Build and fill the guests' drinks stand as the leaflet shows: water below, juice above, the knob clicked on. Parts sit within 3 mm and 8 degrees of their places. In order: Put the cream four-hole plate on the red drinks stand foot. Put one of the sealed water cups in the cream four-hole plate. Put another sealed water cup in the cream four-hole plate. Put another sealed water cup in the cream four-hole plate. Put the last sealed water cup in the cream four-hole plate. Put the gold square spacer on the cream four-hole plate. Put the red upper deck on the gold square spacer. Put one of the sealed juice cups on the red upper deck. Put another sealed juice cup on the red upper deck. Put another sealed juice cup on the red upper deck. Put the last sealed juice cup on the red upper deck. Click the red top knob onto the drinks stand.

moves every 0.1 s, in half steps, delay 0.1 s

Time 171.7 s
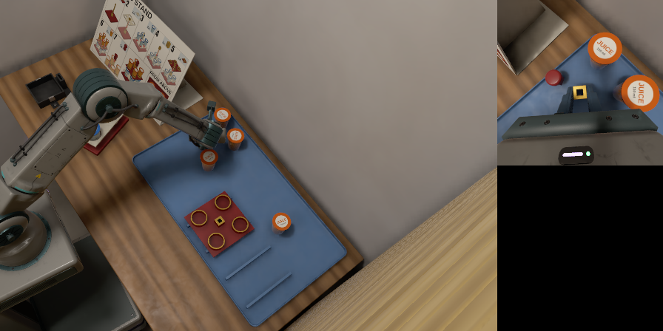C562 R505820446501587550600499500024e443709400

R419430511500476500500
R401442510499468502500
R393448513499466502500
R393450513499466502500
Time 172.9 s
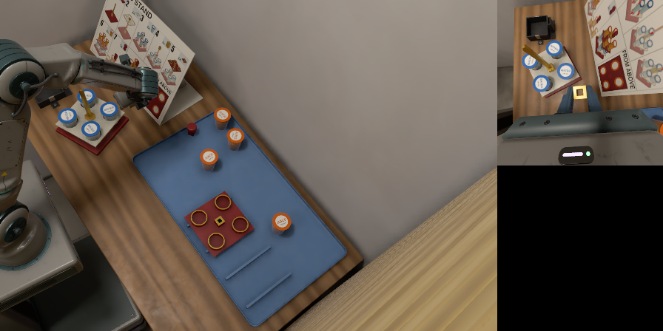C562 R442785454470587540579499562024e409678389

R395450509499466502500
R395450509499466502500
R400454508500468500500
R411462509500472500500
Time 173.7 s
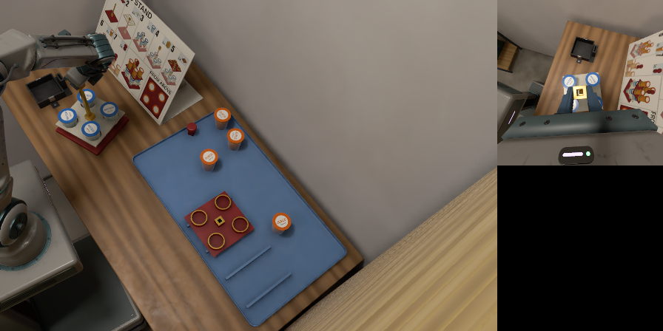C562 R409773457457587525551500586024e396671381

hold
R501500498
hold
hold
hold
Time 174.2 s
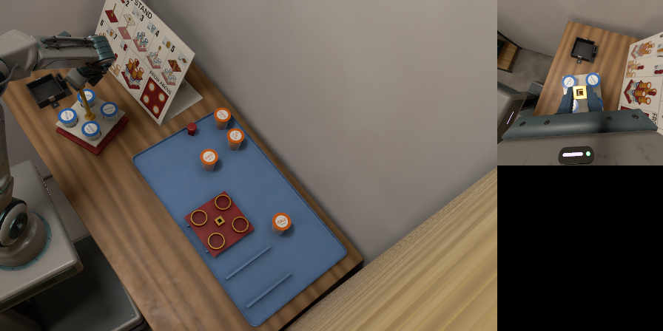C562 R409774457457586526551500586024e396672381

R502508501
R502516501
R500516500
R500514500
R500514500
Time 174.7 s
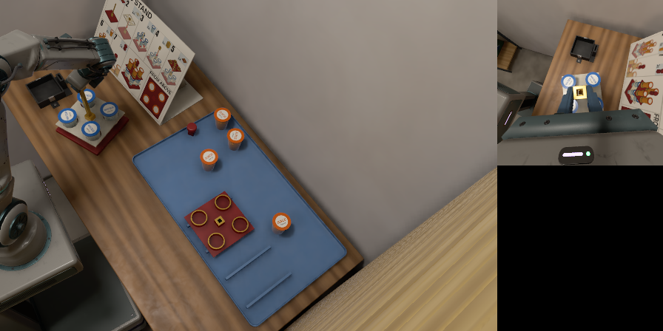C562 R409776457457586526551500586024e397672382

R500518500
R500530500
R500544500
R500560500
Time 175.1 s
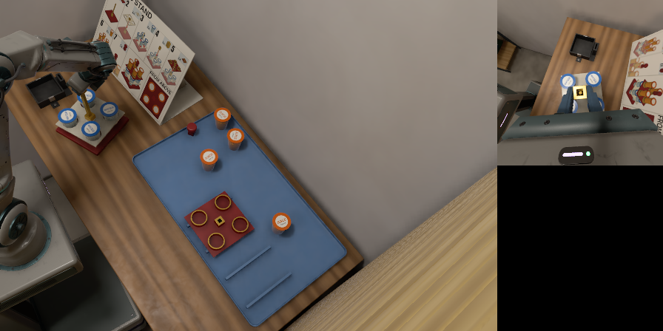C562 R409780457457586526551500586024e398674385

R500572500
R500578500e516530547
R500578500
R500572500
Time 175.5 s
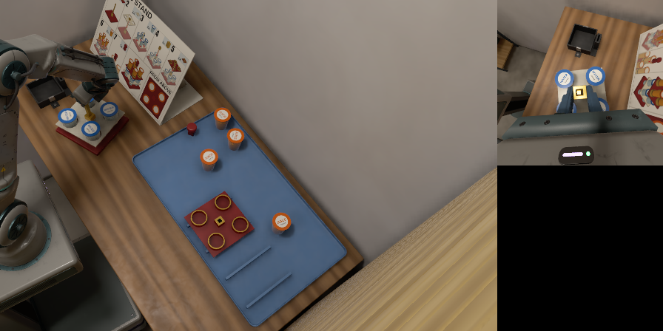C562 R409795457457586526551500586024e401679393

R500562500
R500548500
R500532500
R500514500
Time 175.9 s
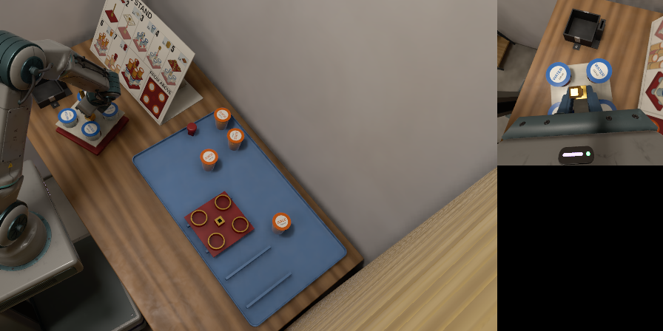C562 R409808457457587526551500586024e406685401

hold
hold
R500500500500500500519
hold
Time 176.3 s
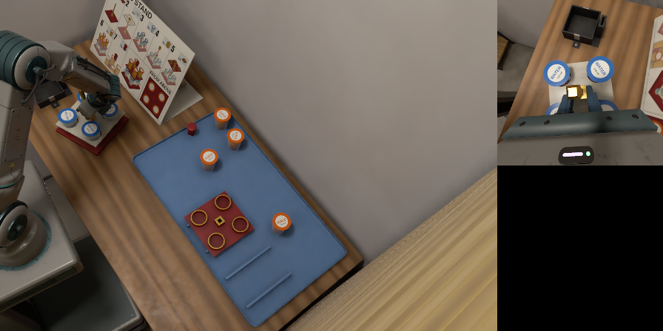C562 R409810457457587526551500586024e406686402

hold
hold
R501496498
R508478493
R522462485
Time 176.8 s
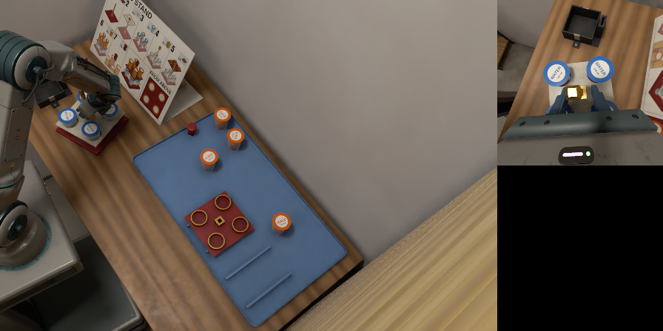C562 R409810457457587526551500586043e406686402

R546466466500504500500
R570480447500506500500
R585494435500508500500
R590504430500510500500
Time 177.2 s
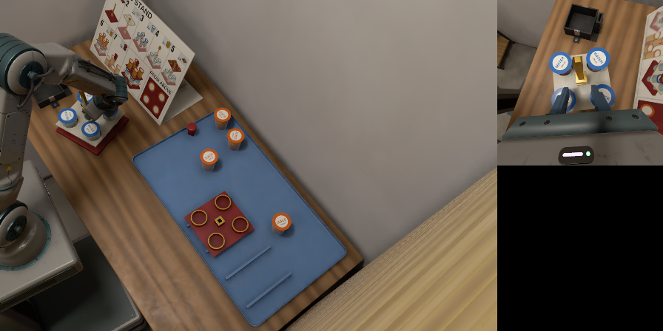C562 R418804451458587527553500585043e408682396

R590510430499510502500
R590510430499510502500
R591508428500510500500e541510488
R591508428498510499500e541512488
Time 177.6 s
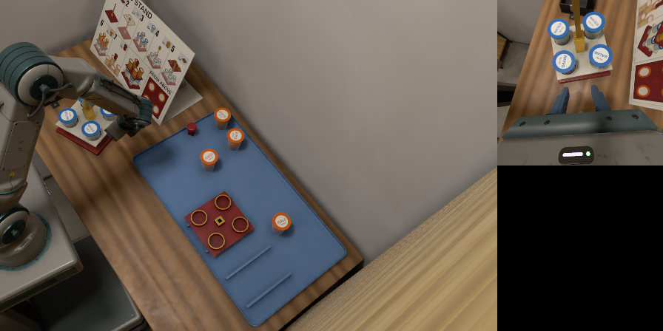C562 R436805436459586530559500581043e417682391

R590510430498508499500e546514486
R591510428500508500500e550518484
R591508428500510500500
R591508428500510500500
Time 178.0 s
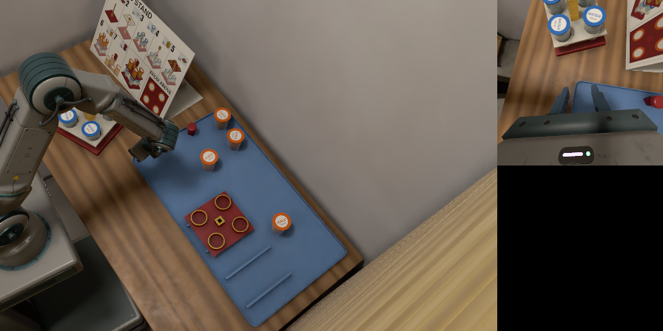C562 R455807420461586532564500577043e427685388

R591510428500510500500
R591510428500510500500
R590510430498510499500
R590508430498510499500
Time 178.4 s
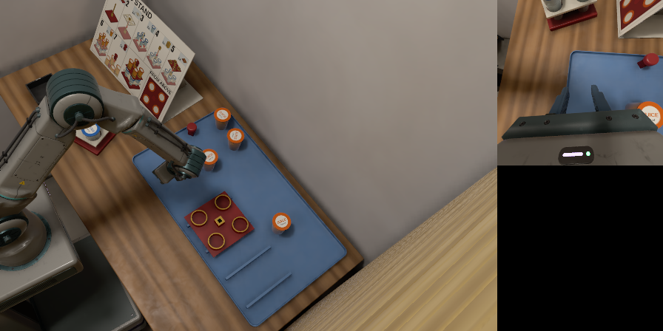C562 R474809405464586535569500572043e438691383

R590508430500510500500
R591510428501510498500
R591510428501510498500
R588508429500510500500
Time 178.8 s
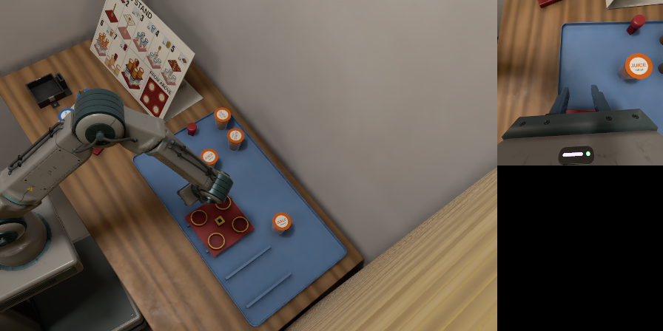C562 R493811390466587537574500567043e449698377

R584508432500510500500e550550470
R578508440500508500500
R559506454500506500500
R540504467
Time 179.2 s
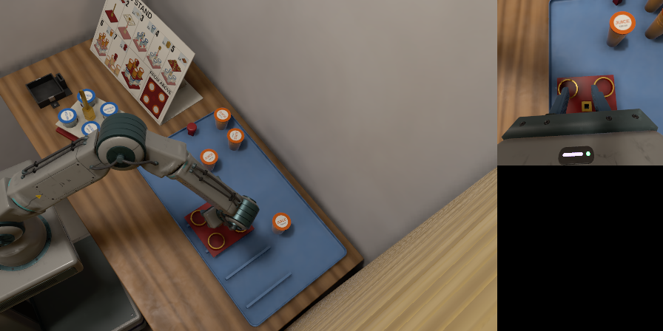C562 R511812376469586539579500562043e460709370

R520502484501504498500
R507502495
hold
hold
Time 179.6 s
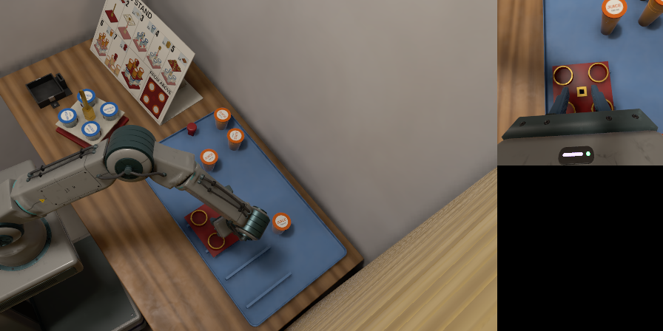C562 R516813371470586540580500560043e463712367

hold
R501518503
R503536504
R503548504
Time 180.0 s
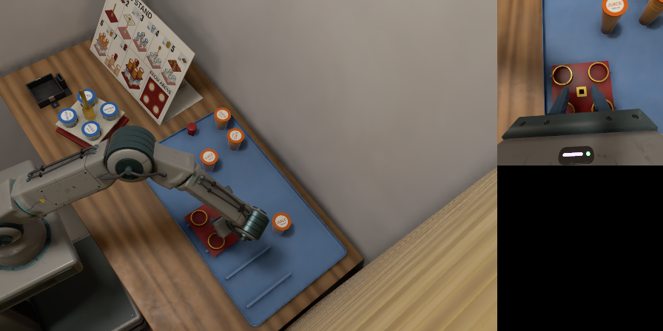C562 R516815371470586540580500560043e464713367

R501548503
R499542502
R500530500
R500516500498500499500
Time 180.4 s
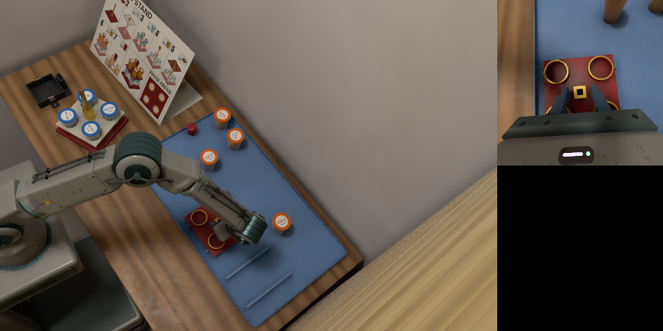C562 R516825372470586540580500560043e467719367

hold
hold
hold
R500498500500500500460
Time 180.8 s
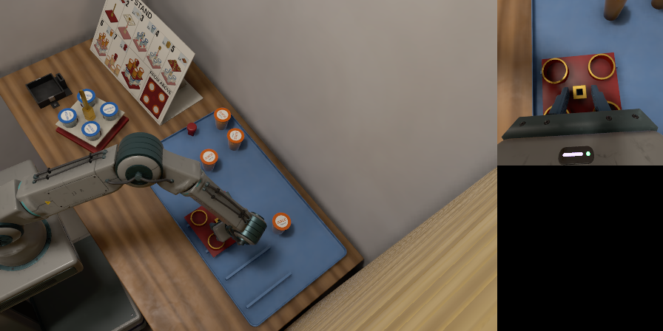C562 R516826372470587540580500560043e467720367

R500498500500500500460
R500500500500500500472
hold
R500496500
R500478500
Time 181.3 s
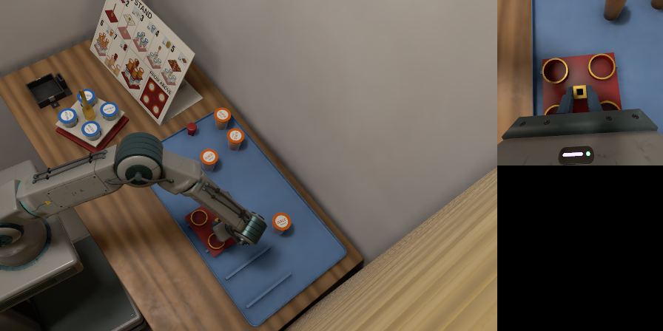C562 R516826372470587540580500560024e467720367

R497452501
R489424508
R476410519500498500500
R453418536500494500500
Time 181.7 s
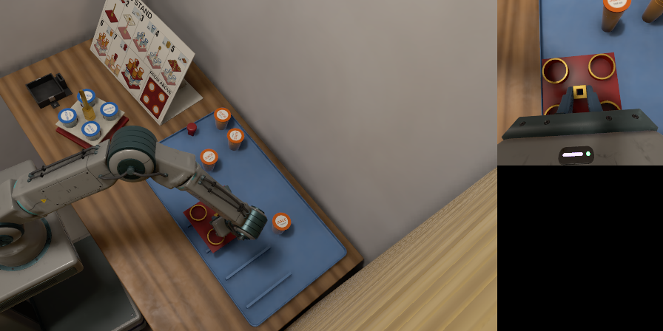C562 R515815373471587540580500560024e464714367

R431436552502492501500e441434534
R418452563501492503500e437438537
R414460567499490502500
R414464567500490500500
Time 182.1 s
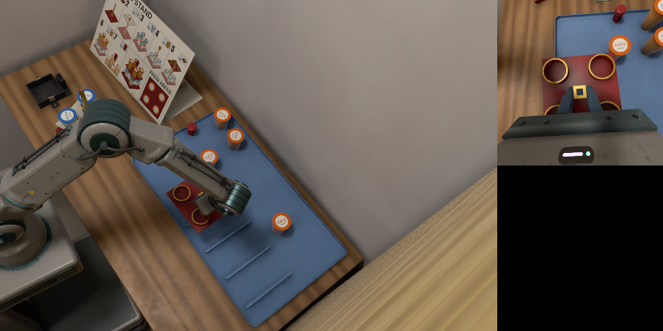C562 R501802384468587538577500564024e452699373

R415464565500490500500
R415464565499490502500
R414464567499490502500
R414464567502490501500
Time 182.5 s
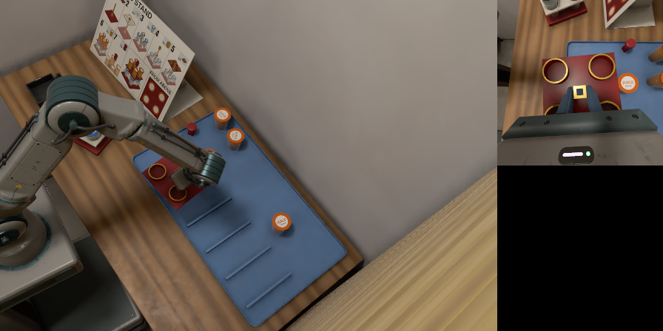C562 R483795399466587535572500569024e437688378

R413464564502490501500
R413464564500492500500
R415464565500492500500
R415464565500490500500
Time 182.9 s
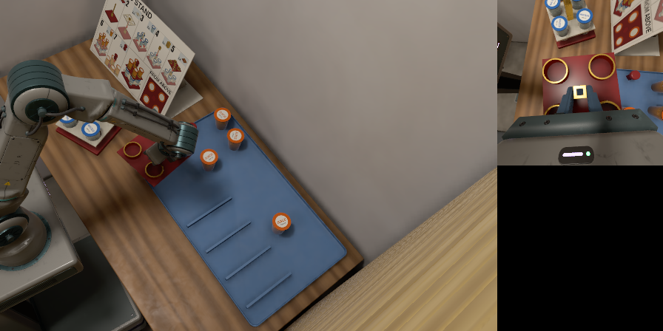C562 R465788413464587533568500574024e423679378

R415464565502490501500
R414464567501490503500
R415464565500492500500
R415464565500490500500
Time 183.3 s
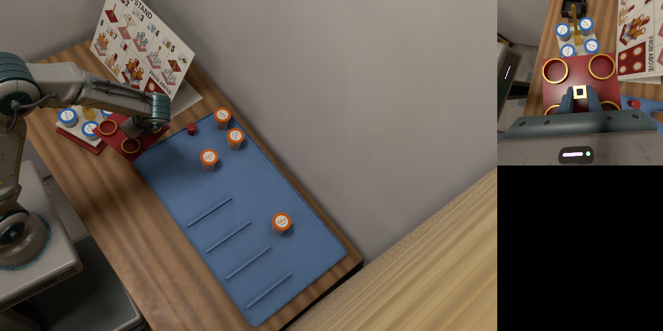C562 R447780427461587531562500578024e411674377

R415464565500490500500
R417464566502490501500e459492501
R415464565502492501500
R415464565500492500500
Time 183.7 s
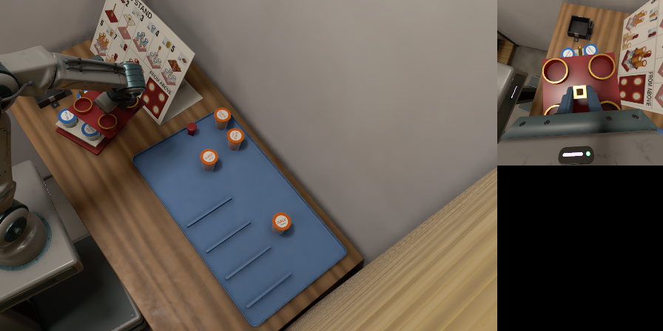C562 R429773441459587528557500582024e402671376

R417470565500492500500
R425494559502492501500
R437520550502492501500
R462536529
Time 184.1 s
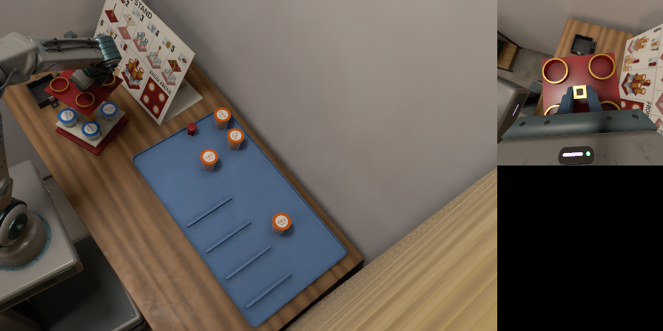C562 R413770455458587526552500586024e396670377

R485536510
R497524501
hold
hold
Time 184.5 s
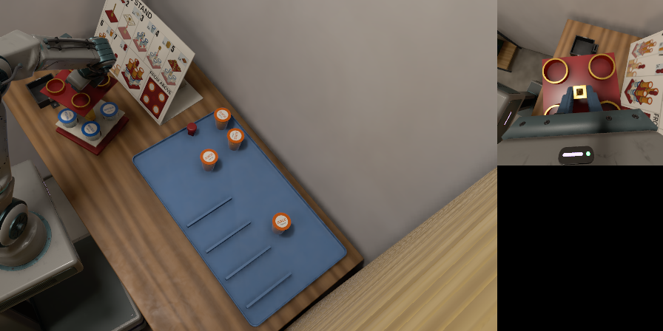C562 R409776457457587526551500586024e397672382

hold
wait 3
R499508497
R499516497
R499516497
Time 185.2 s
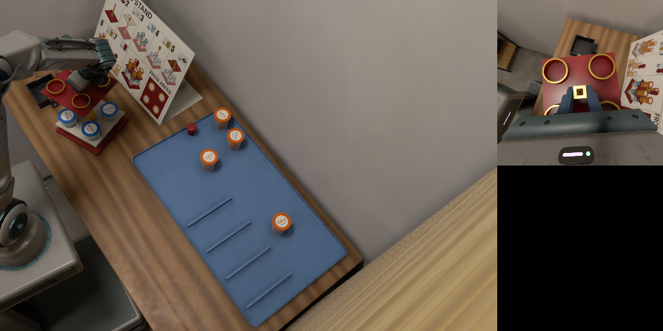C562 R409777457457587526551500586024e397672383

R500512500
R500512500
R500516500
R501528498
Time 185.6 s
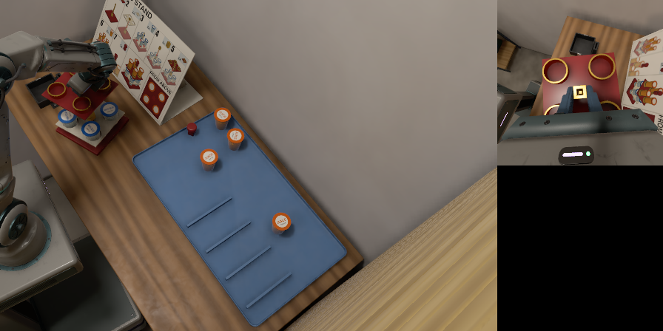C562 R409780457457587526551500586024e398673384

R501542498
R500560500
R500570500
R500570500
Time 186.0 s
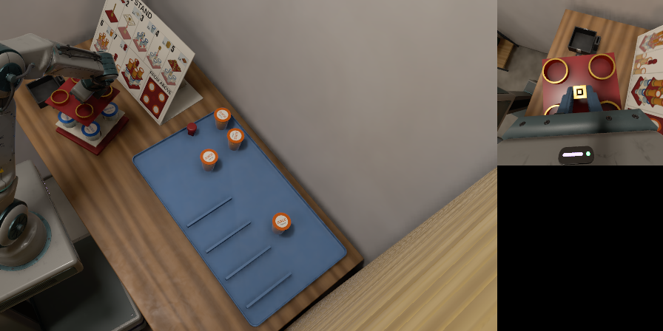C562 R409791457457587526551500586024e400676389

R501560498
R501544498
R501528498
R500512500
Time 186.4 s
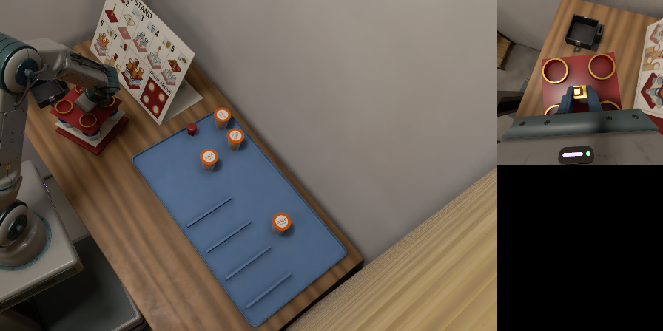C562 R409803457457587526551500586024e404682396

hold
hold
R499500497499500502540
R499500497499500502540
R500498500500500500540
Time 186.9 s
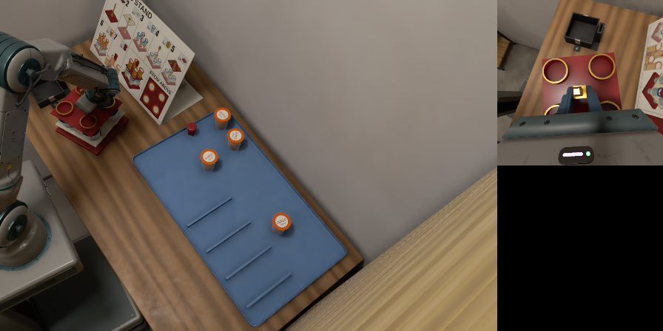C562 R409804457457587525551500586026e405682398

R500498500500500500519
R500500500
hold
R503496499
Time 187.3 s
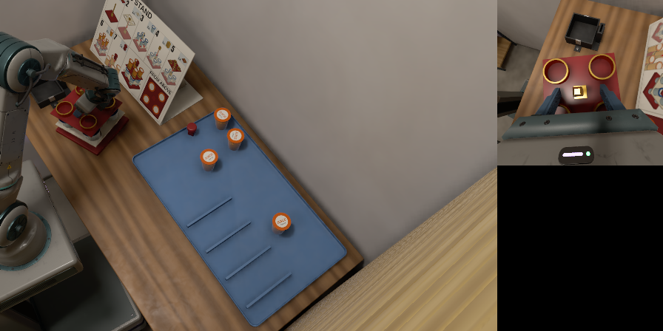C562 R409804457457587525551500586076e405682398

R507480495
R519460490
R539444482499494497500
R560442473497488494500
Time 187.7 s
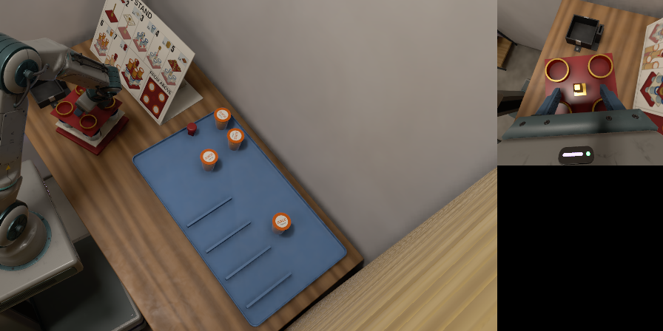C562 R411800456457587525551500586076e404681395

R582466467496478491500e507496490
R595496463493470487500
R602516462492466485500
R604520463495466484500
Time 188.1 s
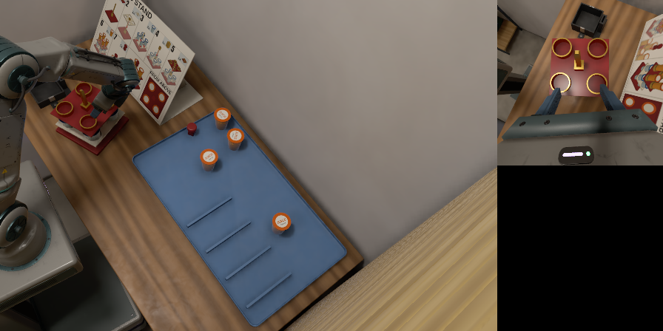C562 R426792449459590517538500593076e406679392

R604520463497466485500
R604520463498466483500
R603518465498466483500
R603518465498466483500
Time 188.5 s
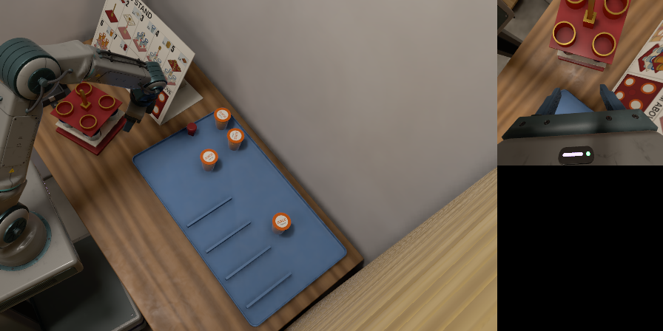C562 R448796441467594505514500599076e414684396

R603518465501466482500
R605518466502466483500
R605518466502466483500
R604520467503466481500
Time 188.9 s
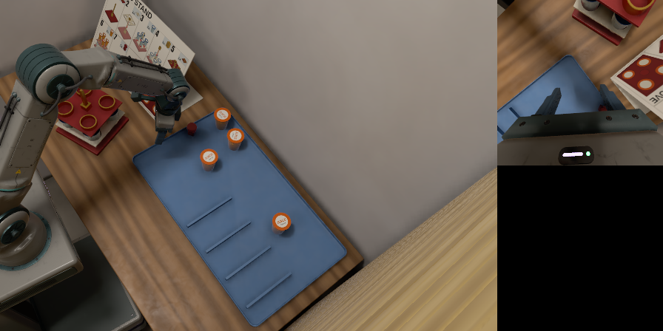C562 R470800434479598498488500599076e423689397

R603518469505466482500
R603516469507466483500
R598516469506468485500
R587514474505472487500
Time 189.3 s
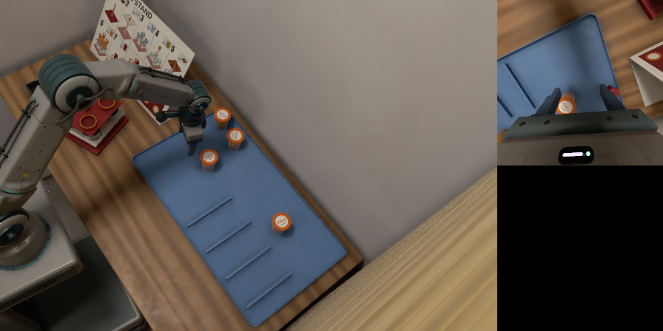C562 R492804426491600497464500593076e432695395

R565512481506478489500
R546508486504486493500
R524504493503492495500
hold
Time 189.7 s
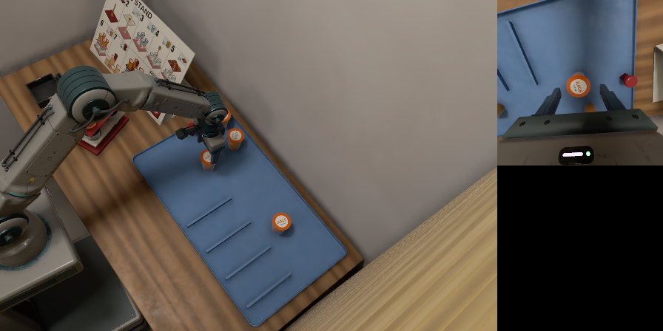C562 R506807422499600500449500586076e440698392

hold
hold
hold
R500514500
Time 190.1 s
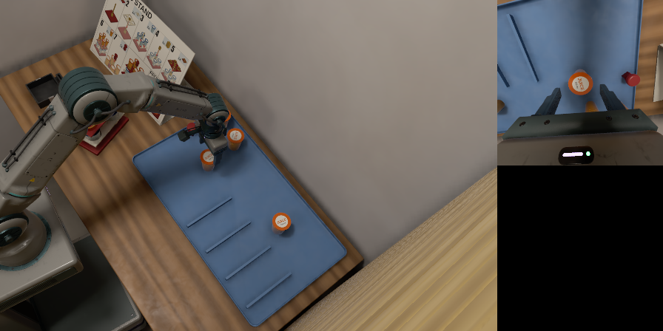C562 R507807421500600500448500585076e440698392

R500530500
R502542501
R500542500
R499534502
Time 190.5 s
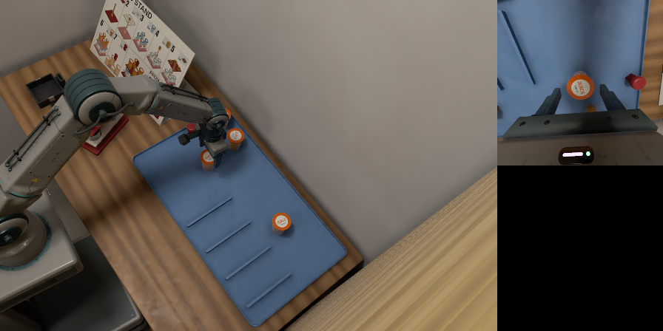C562 R507813422500600500448500585076e442701393

R499526502
R500514500
hold
hold
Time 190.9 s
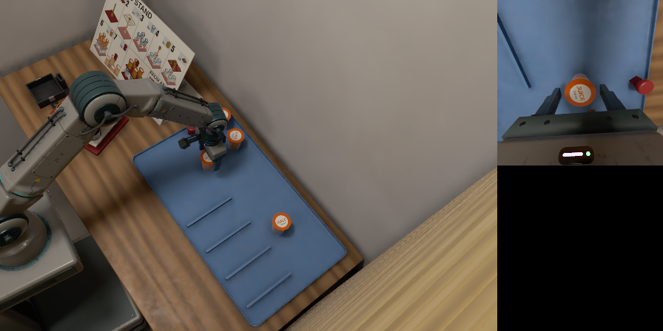C562 R507818422500600500448500585076e444704394

hold
R500500500500500500460
R500500500500500500460
R500500500500500500460
R500500500500500500490
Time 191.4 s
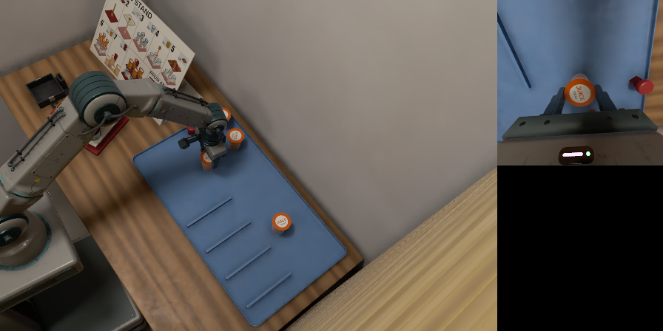C562 R507818422500600500448500585056e444704394

R500496500500500500490
R500478500500500500490e489490503
R495456502
R474436506500498500500
R448432508499496502500
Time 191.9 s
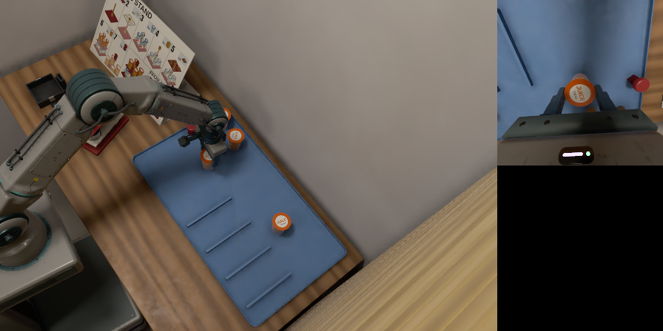C562 R507813422500600500448500585056e442702394

R422440515500494500500
R404456519500494500500
R397464519499494502500
R397466519499492502500
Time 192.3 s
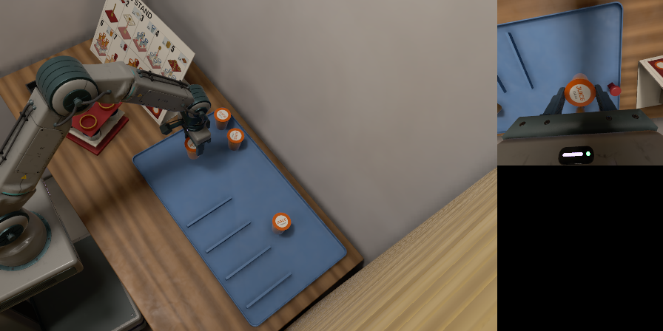C562 R492801425500600500445500583056e429690392

R398466520500492500500
R396466521500492500500
R396466521499492502500
R397466519499492502500
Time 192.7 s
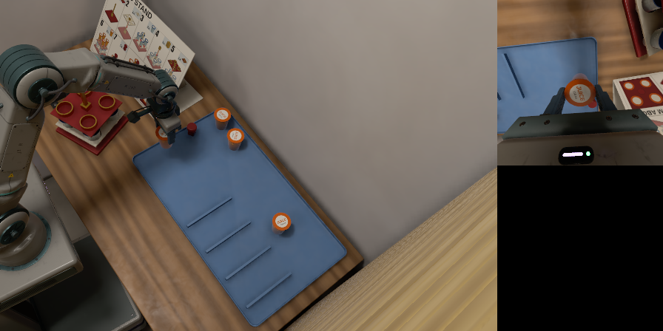C562 R470794430500600500440500580056e415680388

R398466520499494502500
R397464519500494500500
R396464521500492500500
R398466520500492500500
